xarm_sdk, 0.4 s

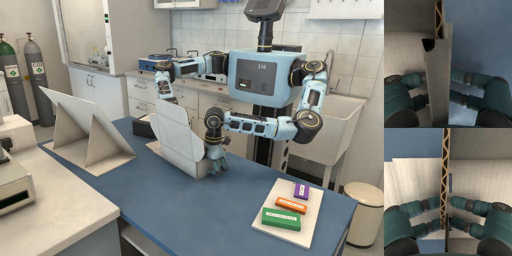R 469 -147 876, -13 1 -99, 12 99 0, 7, tips 19 -12 108, 19 11 107, -19 11 106, -19 -10 105. L 494 66 876, 1 -2 -100, 11 99 -2, 5, tips 19 7 104, 19 -14 108, -19 -14 108, -19 6 103. Base. Camera 1176 581 1407, -69 -62 -38, -67 74 1
right.set_servo_cartesian([469.4, -146.6, 876.1, -179.8, -7.4, 173.1])
right.set_gripper_position(51)
right.move_thumb(18.5, -12.3, 107.8)
right.move_index(18.6, 10.6, 106.9)
right.move_middle(-18.6, 11.3, 106.2)
right.move_ring(-18.6, -9.8, 104.7)
left.set_servo_cartesian([494.4, 65.9, 876.4, -179.1, 0.5, 173.8])
left.set_gripper_position(35)
left.move_thumb(18.5, 7.2, 104.4)
left.move_index(18.6, -13.5, 107.6)
left.move_middle(-18.6, -13.9, 108.0)
left.move_ring(-18.6, 6.1, 102.6)
base.move(0.0, 0.0, 0.0)

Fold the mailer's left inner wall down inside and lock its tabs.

right.set_servo_cartesian([470.0, -146.9, 875.8, -179.8, -7.4, 173.1])
right.set_gripper_position(67)
right.move_thumb(18.5, -13.3, 107.8)
right.move_index(18.6, 12.6, 107.9)
right.move_middle(-18.6, 11.3, 106.6)
right.move_ring(-18.6, -11.8, 106.7)
left.set_servo_cartesian([494.2, 65.0, 867.6, -179.5, 0.1, 173.6])
left.set_gripper_position(0)
left.move_thumb(18.5, 7.2, 106.4)
left.move_index(18.6, -9.8, 105.6)
left.move_middle(-18.6, -9.1, 105.7)
left.move_ring(-18.6, 4.2, 104.8)
base.move(0.0, -0.2, 0.0)
